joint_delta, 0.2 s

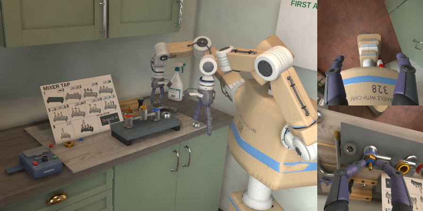R joints -25 127 3 76 -71 38 56, 320 -615 176, 0 0 -100, 81 59 0, 19, tips 0 -18 145, 0 18 146. L joints 156 -15 -114 84 -46 66 -67, 284 -32 307, 0 0 -100, 0 -100 0, 126, tips 0 75 146, 0 -74 147. Torso joints 551. Base. Camera 783 1176 864, -24 -90 -35, -97 24 6

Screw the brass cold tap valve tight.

R511502487508511502462485t500531482i500455470 L501500500499500502500500 T499 B500500500
